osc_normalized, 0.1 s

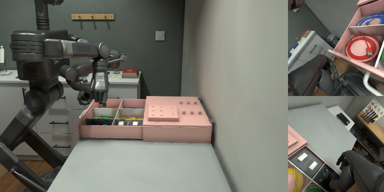R 397 -299 964, -4 26 -96, 17 -95 -26, 15, tips 18 26 107, 17 68 108, 6 44 74, -10 40 66, -21 39 59. L 202 -11 841, -4 -9 -100, -45 -89 10, 0, tips 18 -39 106, 19 -51 108, 7 -43 69, -10 -41 61, -21 -40 55. Base. Camera 671 -1286 1324, -10 95 -31, 99 11 0

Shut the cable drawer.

[0.000, 0.000, 0.000, 0.000, 0.000, 0.000, 0.70, 0.000, 0.000, 0.000, 0.000, 0.000, 0.000, 0.000, 0.000, 0.000, 0.000, 0.000, 0.000, 0.000, 0.000, 0.000, 0.011, 0.001, 0.000, 0.000, 0.000, 0.000, 1.00, 0.000, 0.000, 0.000, 0.000, 0.000, 0.000, 0.000, 0.000, 0.000, 0.000, 0.000, 0.000, 0.000, 0.000, 0.000, 0.000, 0.000, 0.000]
